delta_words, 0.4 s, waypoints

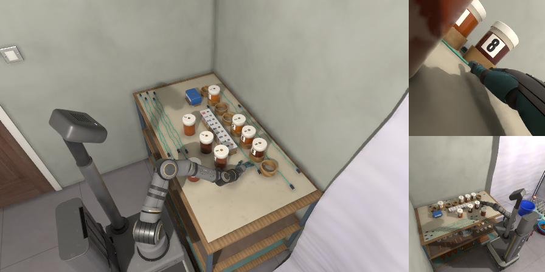R 224 1203 848, 31 89 33, 75 -45 49, 19, tips 58 74 73, 26 100 97, 5 110 102. Base. Camera 1187, 0 73 68, 100 0 0

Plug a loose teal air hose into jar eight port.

R left 35 down 1 near 10 cw 10 tipleft 1 close 4t501500500i500500500m499492503 B500500500
